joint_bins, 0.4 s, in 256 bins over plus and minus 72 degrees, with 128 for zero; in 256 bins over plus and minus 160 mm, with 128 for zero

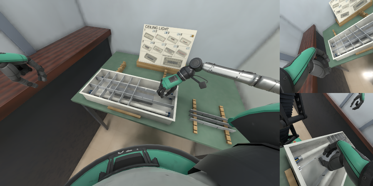R joints 47 74 -62 107 116 -60 -75, 377 -228 146, 1 10 -99, -2 99 10, 15, tips 15 31 124, 24 61 125, 6 62 125, -10 40 66, -21 39 60. L joints 13 66 12 126 75 -87 11, 408 309 340, 0 0 -100, -94 35 0, 18, tips 15 -30 124, 24 -63 125, 6 -64 125, -10 -40 66, -21 -40 59. Torso joints 363. Base. Head -12 51. Camera 86 -16 594, 60 -13 -79, -20 -98 1

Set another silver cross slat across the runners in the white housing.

121 146 130 128 140 108 87 42 128 128 128 128 128 128 128 128 128 128 128 128 128 128 128 128 128 128 128 128 128 128 48 128 128 128 128 128 128 128 128 128 128 128 128 128 128 128 128 128 128 128 128 128
